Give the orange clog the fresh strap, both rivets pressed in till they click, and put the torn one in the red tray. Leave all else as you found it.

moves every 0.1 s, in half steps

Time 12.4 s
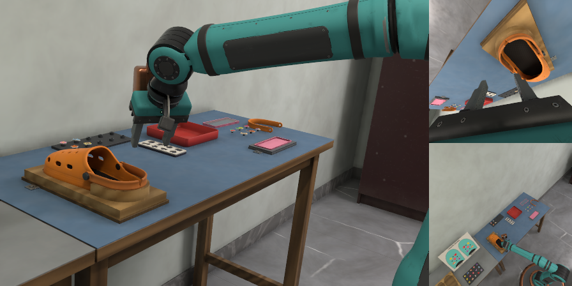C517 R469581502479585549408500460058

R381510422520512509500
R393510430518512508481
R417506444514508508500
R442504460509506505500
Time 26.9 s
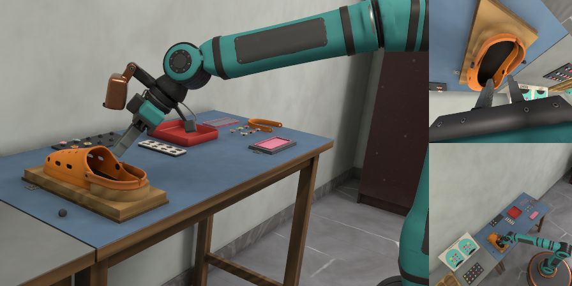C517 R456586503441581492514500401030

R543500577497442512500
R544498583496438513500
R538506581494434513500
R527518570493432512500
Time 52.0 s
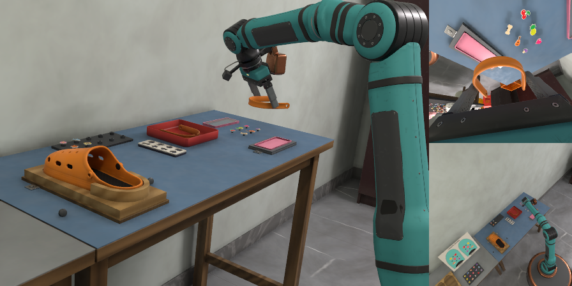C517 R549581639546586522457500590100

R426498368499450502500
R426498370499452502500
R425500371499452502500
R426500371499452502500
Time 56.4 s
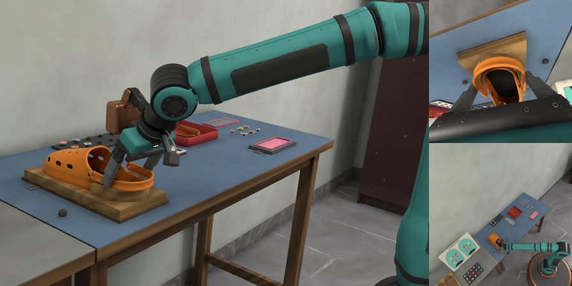C517 R461598496462587532436500423100

R497506505
R494502508
R494498508
R496498508
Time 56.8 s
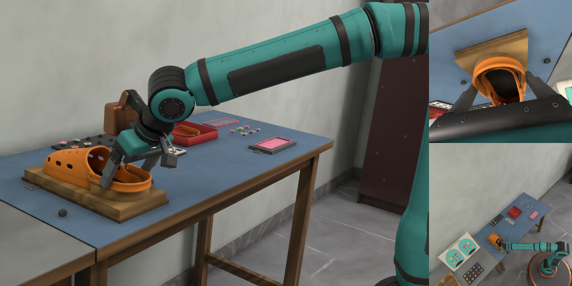C517 R460599497462587532436500423100

R501498507
R502498506
R501498507500498500500
R496498508500498500500
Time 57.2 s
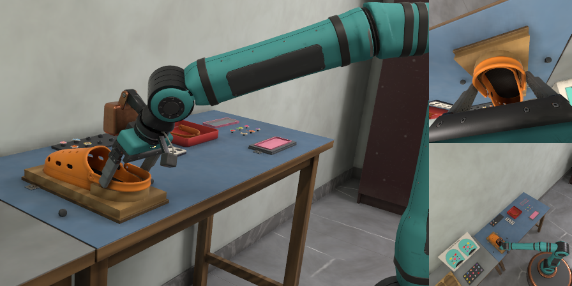C517 R460599498461587532437500422100

R493498513500494500500
R491498515500492500500
R493498513501490502500
R493498510501492502500
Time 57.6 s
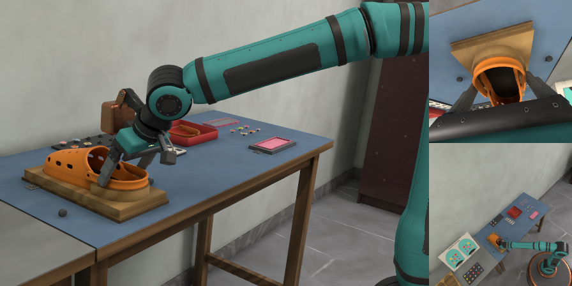C517 R458599500459586530441500419100

hold
R500498503500498500500
hold
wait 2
R503498500500500500510
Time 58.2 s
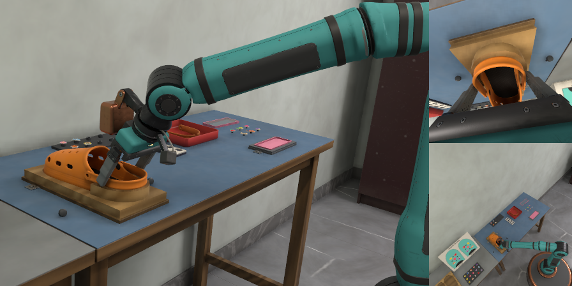C517 R457599500459586529442500418100

hold
hold
hold
R502488499499500498500
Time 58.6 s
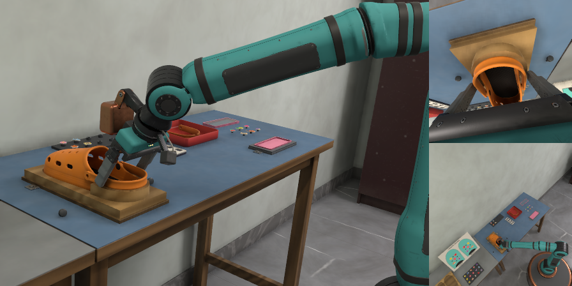C517 R457599501459586529442500418110

R502472499498500497500
R498450494495502493500
R492430486493502490500
R475434461491506487500
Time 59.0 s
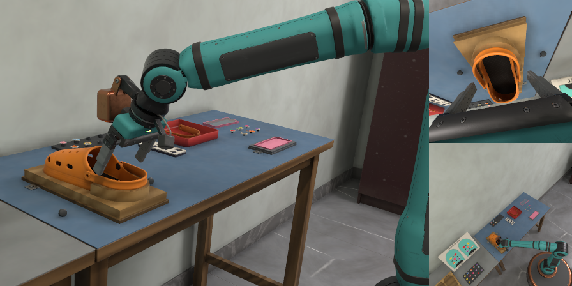C517 R456591499463589527442500419110

R451458432488512487500
R432486406487518485493
R422502393488520484500
R427516397489518486471
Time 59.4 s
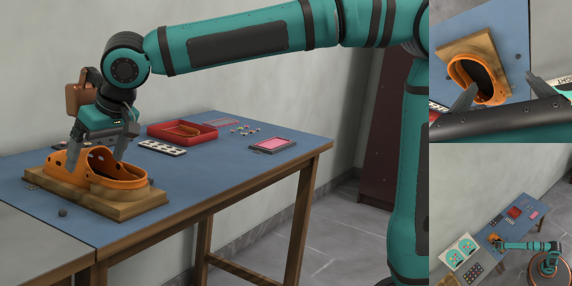C517 R445588484474594524434500425093

R437536411490516488500
R456560437492512494465
R477578467494506497500
R494578486497502500476
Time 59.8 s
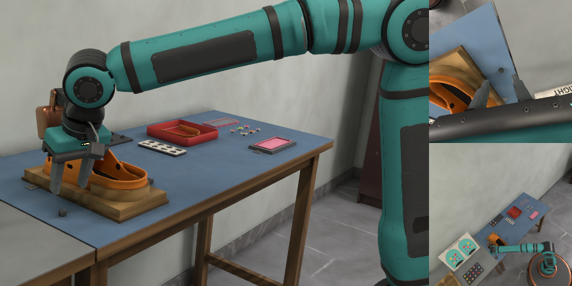C517 R437599473480596521429500429037

R501562496
R501538499
R503518500
hold
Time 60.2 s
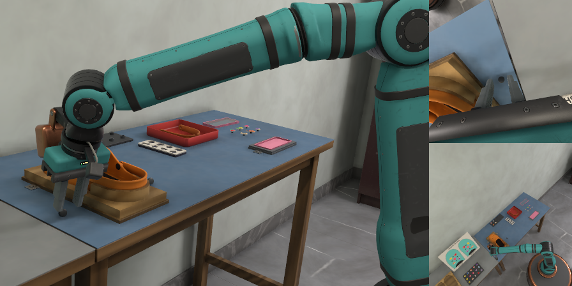C517 R437606473479596521429500430030

hold
hold
R496512504
R492524509
R492532511
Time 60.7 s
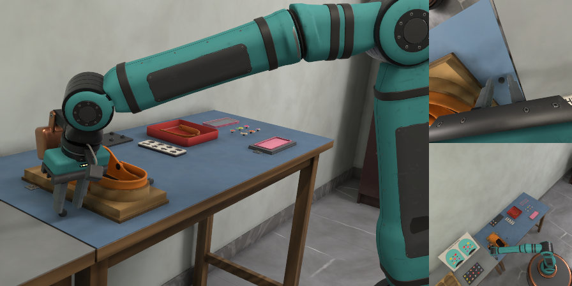C517 R437608474479596521429500429030

R496526507
R500514503
hold
hold
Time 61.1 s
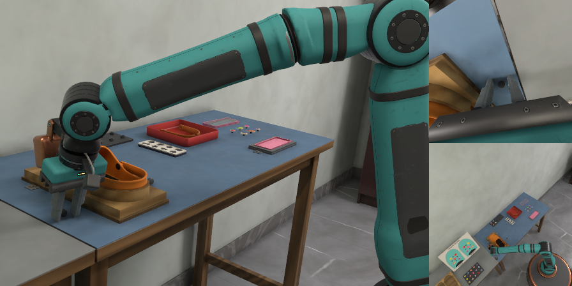C517 R436612475479596521429500429030

hold
R503498500500500500470
hold
hold
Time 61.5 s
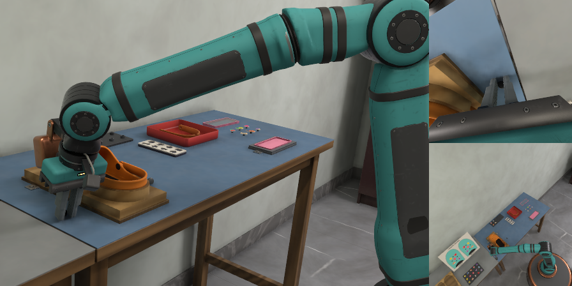C517 R436612475479596521429500429014

hold
R501494501
R501478501500504500500
R501462501501510501500
R501456507504530504500
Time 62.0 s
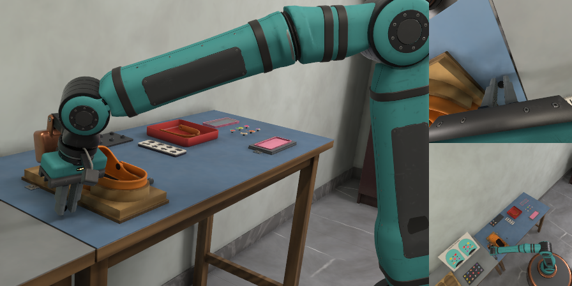C517 R436609475480595522427500432014

R502462513509554505500
R500470516512572508500
R499476519515580506500
R499476522518584505500
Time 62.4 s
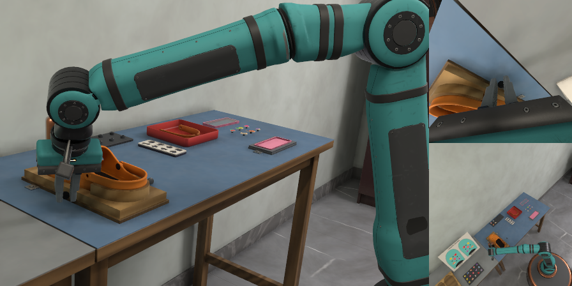C517 R435604478488593535405500467014

R499478523518584503500
R501480525520580501500
R504486527524574499500
R505490530526568495500
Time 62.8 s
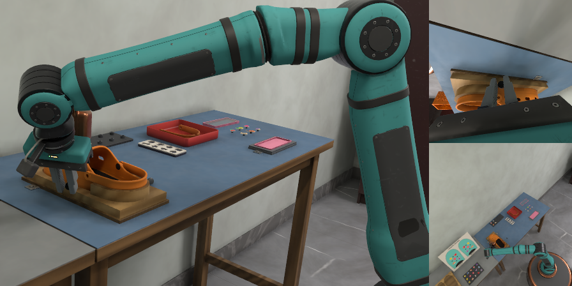C517 R435601482506588548401499514014

R507492532529564491500
R508494533528562488500
R510496533528558488500
R508498527522548489500
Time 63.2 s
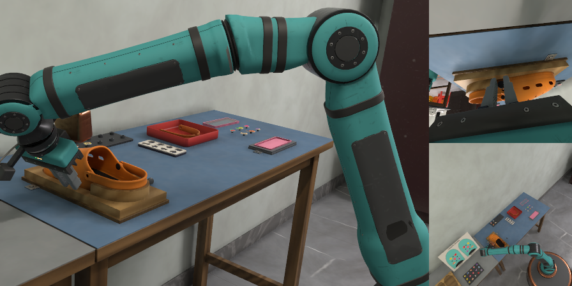C517 R436600488530578555413500548014

R507498519515534490500
R506496510509520495500
hold
R504496502
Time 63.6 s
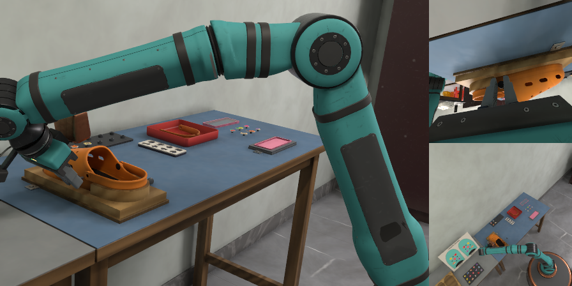C517 R437600489539574554419499559014

hold
hold
R505498506
R507496513502500499500
R512496516
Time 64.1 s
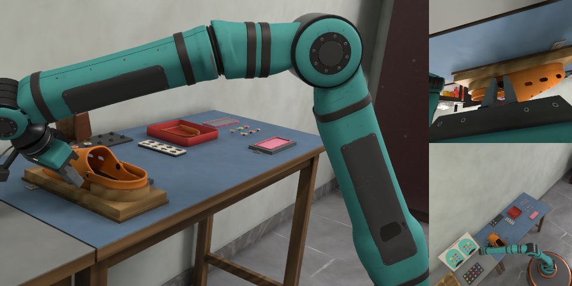C517 R437600491539574555419500559014

R512496516
R513498515
R512498513
R511498512
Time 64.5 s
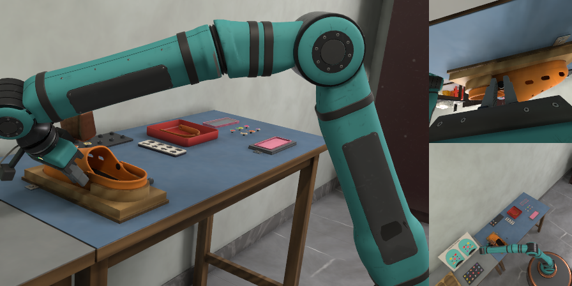C517 R439601493540574555419500559014

R510496510
R510496510
R509496509
hold
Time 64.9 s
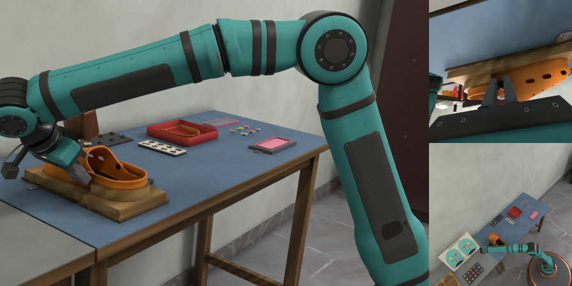C517 R440600494539574555419500559014

hold
R502498499
R499498496
R498500494
hold
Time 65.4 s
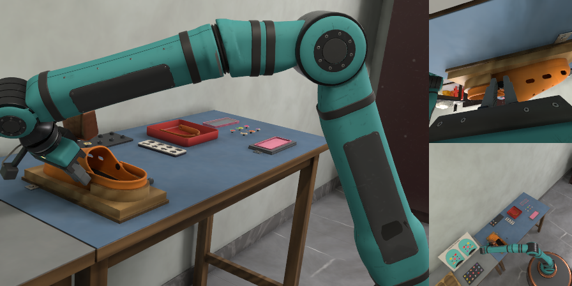C517 R440600494540574555419500559014

hold
hold
hold
R502498499498500501516
hold
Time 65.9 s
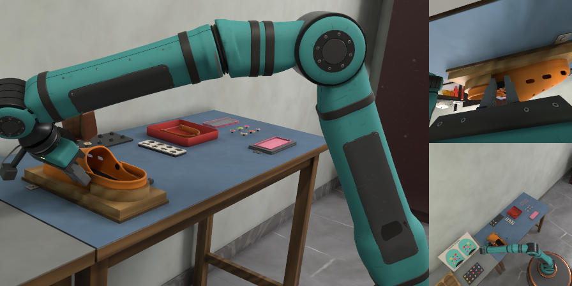C517 R439601494540574555419500559029

hold
R503496500
R498492494500498500500
R491486481498496501500
R493468473494486505500
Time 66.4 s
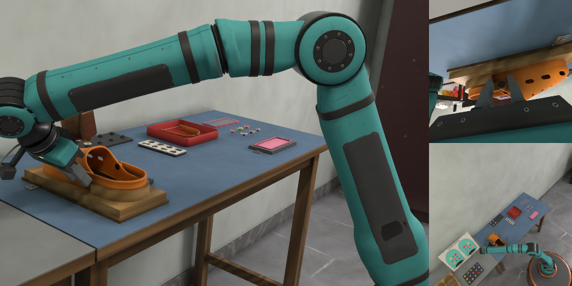C517 R439600493539574555419500558030

R507444473486468508500
R529428485478450510500
R547426504474436511500
R557444529474428511500
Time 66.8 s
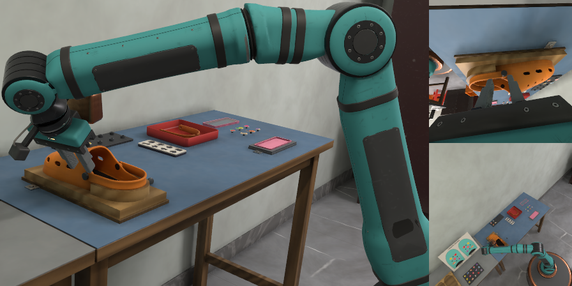C517 R441590490522581554407501536030

R569466555475424508500
R573486574478424504500
R579494586480424501500
R579498588482424499500
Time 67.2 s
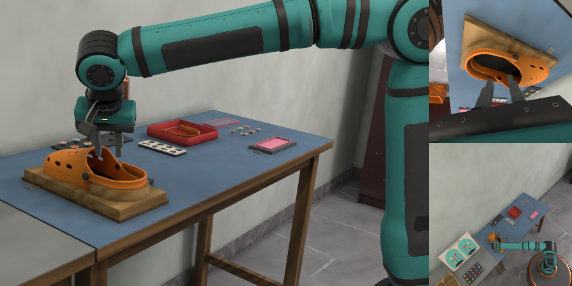C517 R453586501497589546400501492030

R581496589482424496500
R580498590483424494500
R580498591484424493500
R572514583485430493500
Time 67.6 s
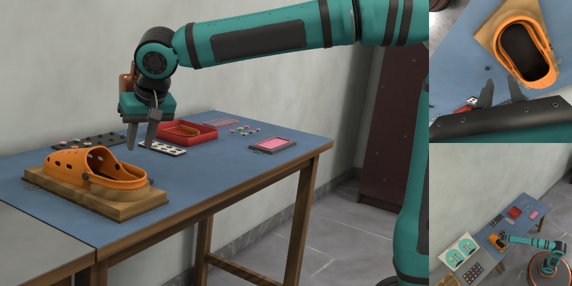C517 R467587516482594530414501448030

R557542567490444494500
R539570545494462495500
R520588523
R510584507
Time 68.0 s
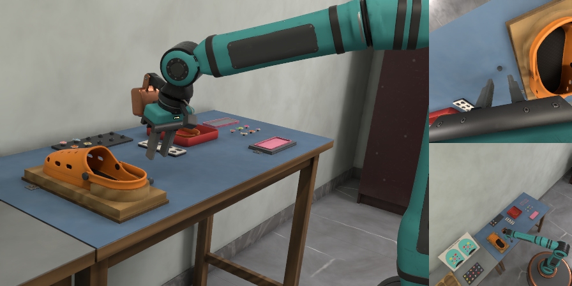C517 R474597526479596520431500427030

R504566499
R503542497
hold
hold
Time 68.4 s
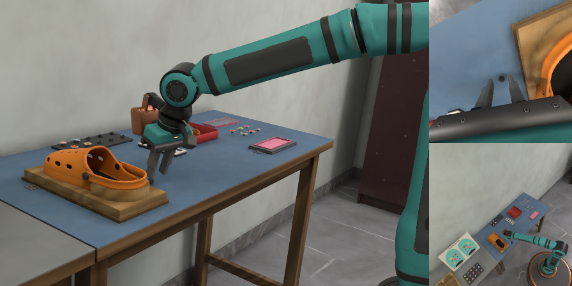C517 R474606526479596520432500427030

hold
hold
R498512504
R494526508
R493532510
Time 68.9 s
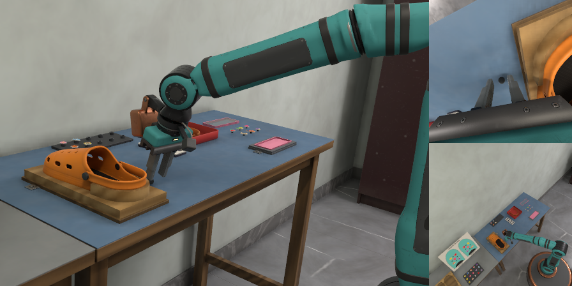C517 R474608526479596520432500427030

R494528505
R497516503
hold
hold
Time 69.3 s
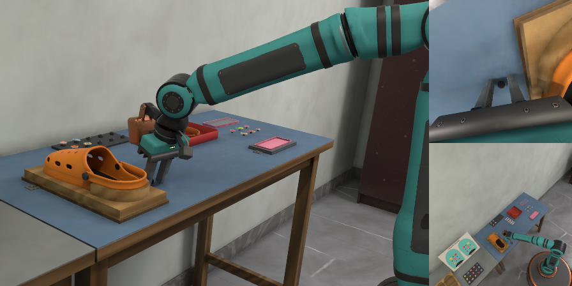C517 R473612527479596520432500427030

hold
R503496500500500500470
hold
hold
hold
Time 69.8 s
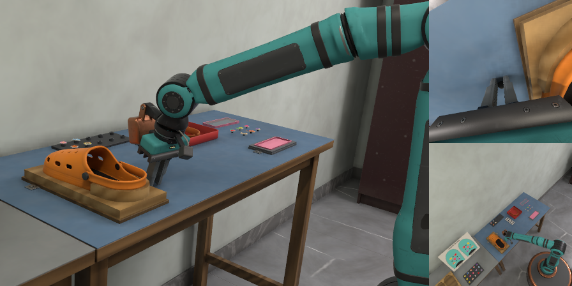C517 R473612527479596520432500427014

R503496500
R501480499500498500500
R500466500501492501500
R497460500501474504500
R494466500504454507500
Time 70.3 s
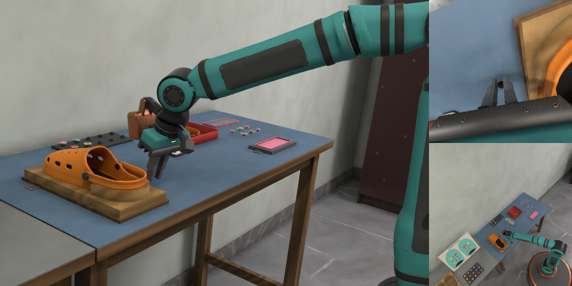C517 R473608527477595520435500424014

R494474500505436509500
R492478499505426511500
R490480499503422512500
R488480498502420514500
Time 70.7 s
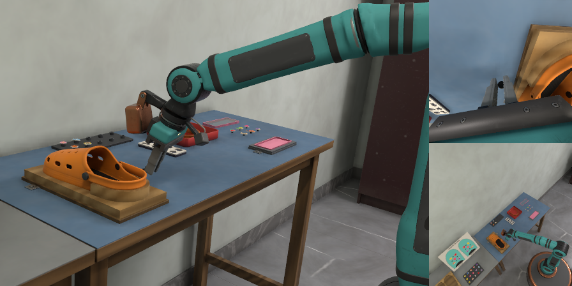C517 R471604527466593510471500404014

R487480500500420515500
R486482498500422514500
R484484497499424516500
R482488495497428518500
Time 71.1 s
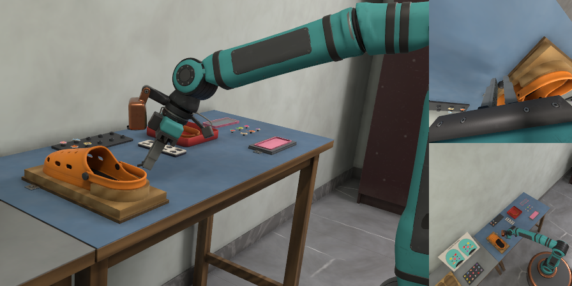C517 R468602527458590492518500402014

R483490493493434519500
R482494491490438520500
R481496488487440521500
R480496487487442520500
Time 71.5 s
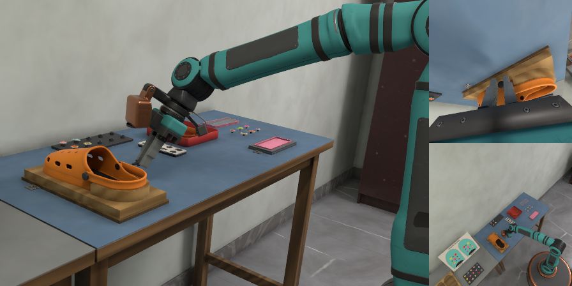C517 R465601525455584471553500415014

R480496487485444519500
R481496488485446516500
R485496489486456512500
R490496493488468508500
